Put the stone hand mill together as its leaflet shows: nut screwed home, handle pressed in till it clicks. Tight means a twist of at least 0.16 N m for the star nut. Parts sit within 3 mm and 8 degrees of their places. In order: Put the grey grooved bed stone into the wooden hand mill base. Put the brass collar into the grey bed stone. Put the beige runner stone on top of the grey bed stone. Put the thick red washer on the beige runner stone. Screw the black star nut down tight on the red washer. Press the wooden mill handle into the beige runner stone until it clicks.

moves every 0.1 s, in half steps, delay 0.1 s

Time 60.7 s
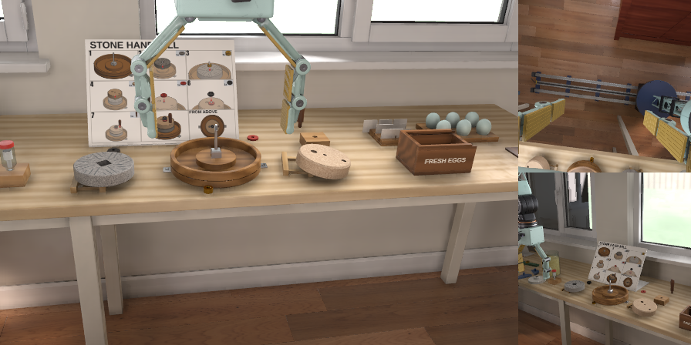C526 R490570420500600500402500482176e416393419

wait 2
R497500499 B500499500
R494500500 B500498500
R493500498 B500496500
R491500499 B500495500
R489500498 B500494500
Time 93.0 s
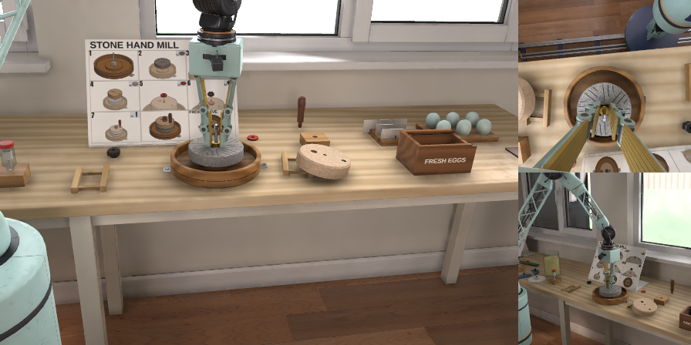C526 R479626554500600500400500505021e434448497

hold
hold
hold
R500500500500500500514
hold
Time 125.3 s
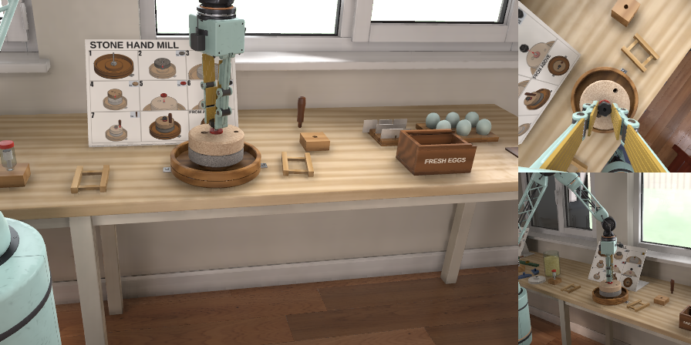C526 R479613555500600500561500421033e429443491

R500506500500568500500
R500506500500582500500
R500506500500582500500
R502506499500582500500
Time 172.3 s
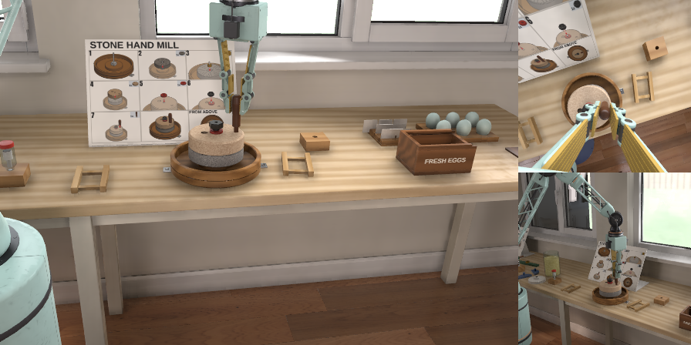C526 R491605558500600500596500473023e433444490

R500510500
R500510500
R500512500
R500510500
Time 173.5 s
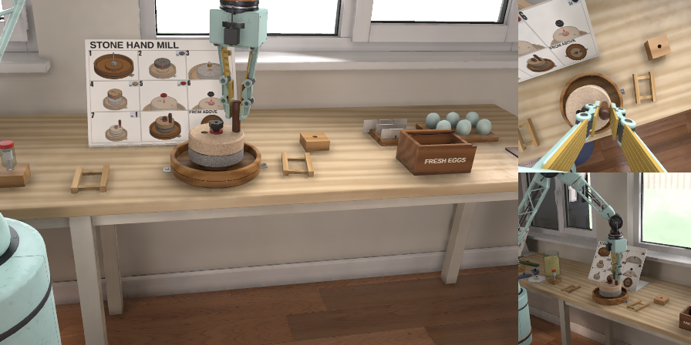C526 R491609558500600500596500473023e435445491

R500512500
hold
R500500500
hold
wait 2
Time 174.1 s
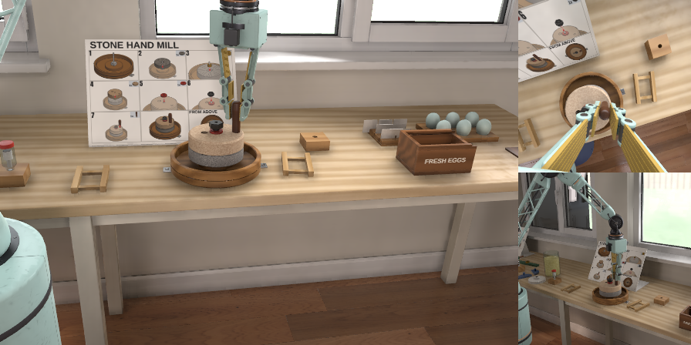C526 R491609558500600500596500473023e435445491

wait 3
R500498500
R500496500
hold
hold
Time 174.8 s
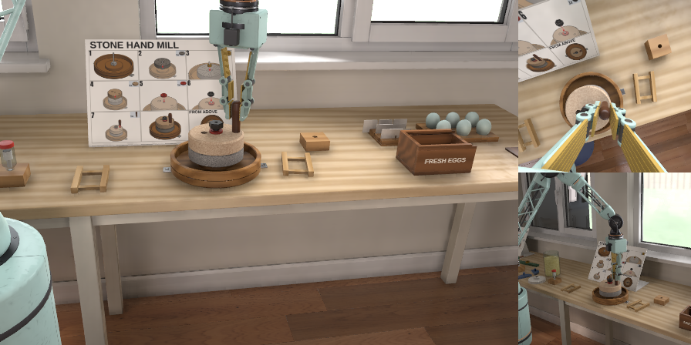C526 R491609558500600500596500473023e434445491

R500498500500500500519
hold
hold
hold
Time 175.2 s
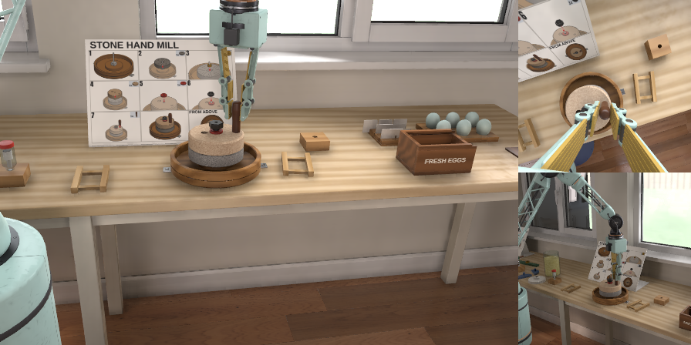C526 R491608558500600500596500473039e434445491

hold
hold
R500494500500500500540
R500486500500500500540
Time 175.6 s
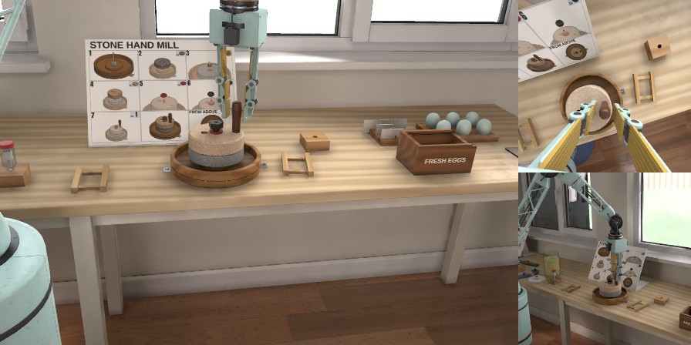C526 R491608558500600500596500473051e434445491

R500468500500500500540
R500448500500500500540
R500428500500500500540
R500416500500500500540
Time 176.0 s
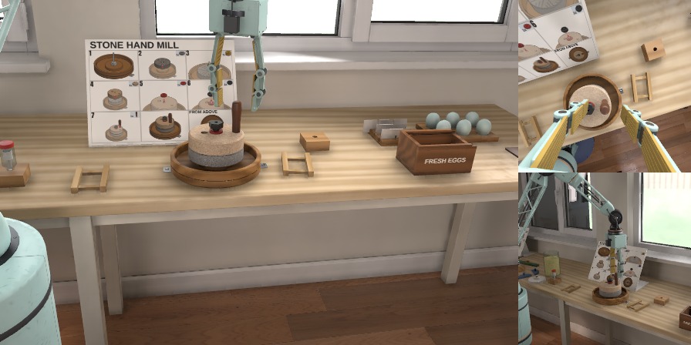C526 R491598558500600500596500473082e430441486

R500420500498500501540
R500434500498500501540
R501452502498500501540
R500470500498500501540
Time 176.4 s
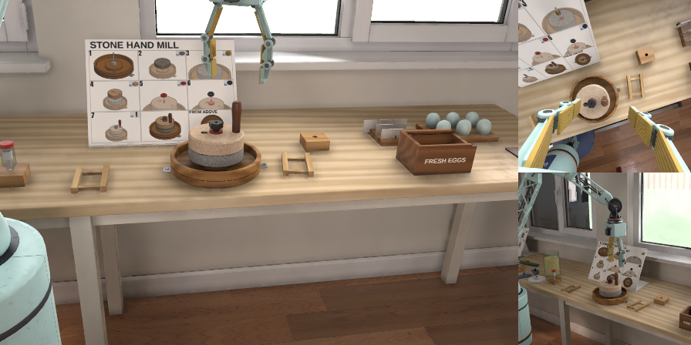C526 R491583558501600500596499473131e425438480

R501484502501500502540
R500496500501500502531
hold
hold
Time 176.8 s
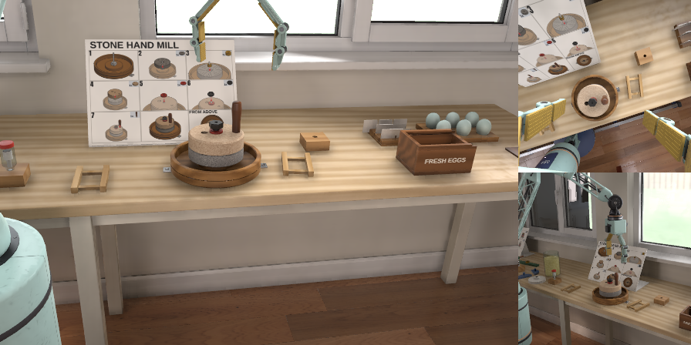C526 R491581558500600500596500473176e425437480

hold
hold
hold
hold
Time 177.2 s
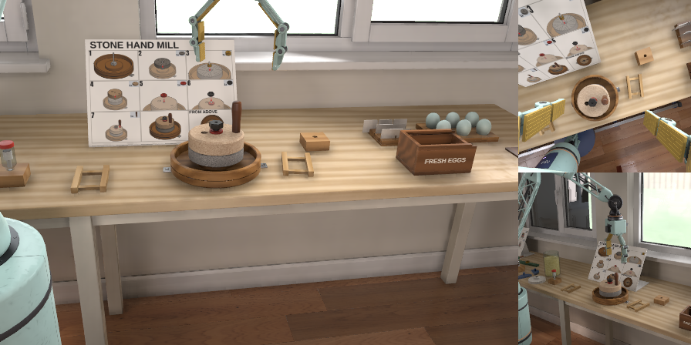C526 R491581558500600500596500473176e425437480

hold
hold
hold
hold
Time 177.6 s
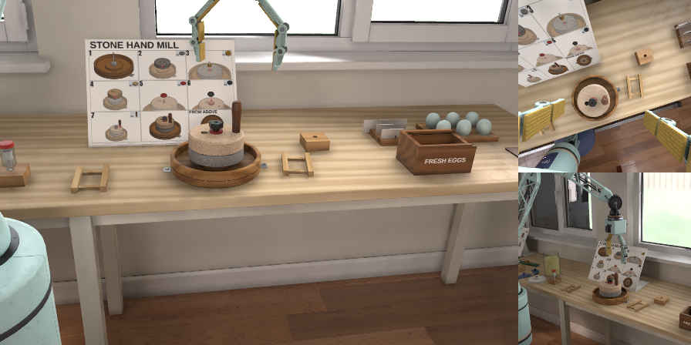C526 R491581558500600500596500473176e425437480

done
